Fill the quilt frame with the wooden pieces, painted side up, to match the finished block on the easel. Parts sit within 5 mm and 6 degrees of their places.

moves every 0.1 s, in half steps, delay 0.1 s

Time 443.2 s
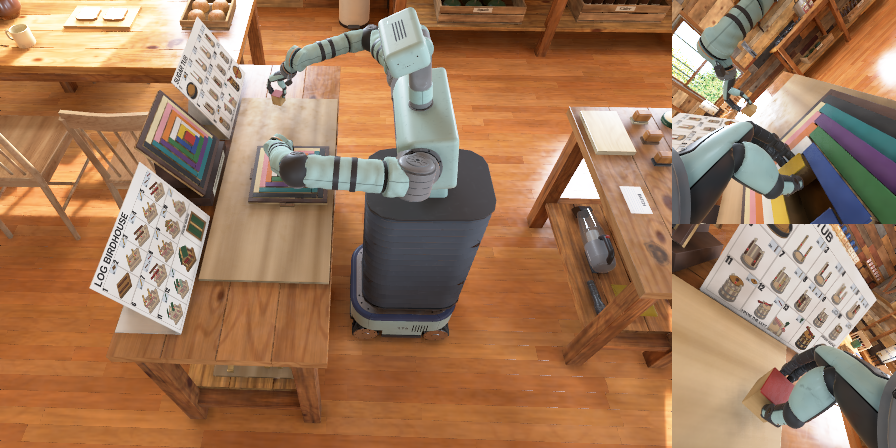C553 R438787624500600500409500541034t513515604i518562605m503562605e529739643 L455795543503599511501511401019t512479605i519448606m504446605e472716456

R529484367500482500500 L501464493i499489500
R528494368499482499500 L499436469499500501500t500505500m500494500
R528496368499482499500 L496414436t500502500
R529494367500482500500 L490410401496500502500
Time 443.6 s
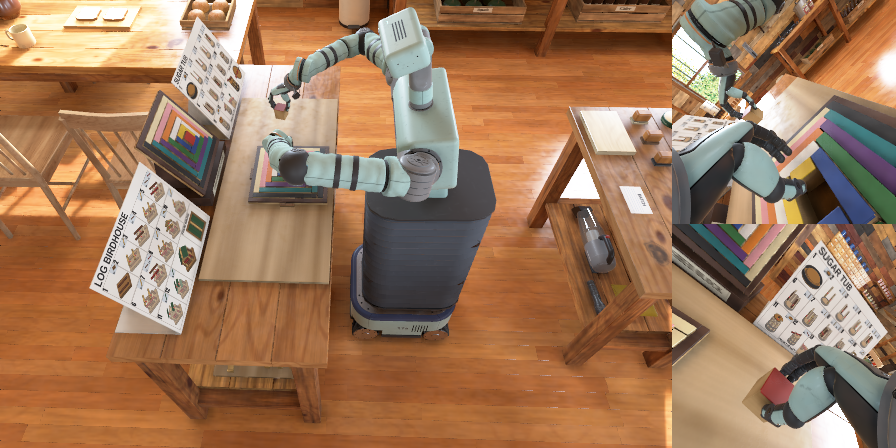C553 R444783595500600500404500529034t513515604i518562605m503562605e522742639 L454787540503599510501510401035t512485605i518437606m504438605e472710453

R528494366500482500500 L486422373492500500500
R528496366499482499500 L485454362492502500500
R528498368499484499500 L485484362492502500500
R528496371499484499500 L484496361492500500500
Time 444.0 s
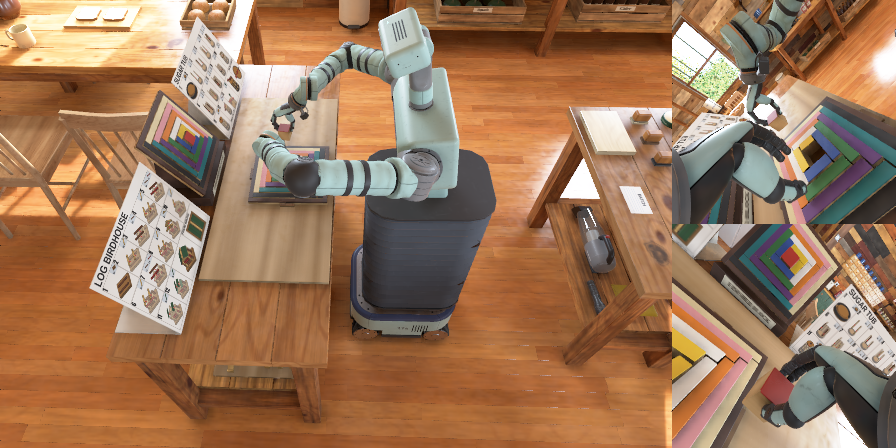C553 R449783566500600501401500516034t513515604i518562605m503562605e507749628 L451772515501600506501506400036t512485605i518436606m504437605e479699431

R528496377500482500500 L485498368492500500500
R522500401500486500500 L489498393
R517502431497492500500 L494498424494500500500
R510500466497496500500 L497498462
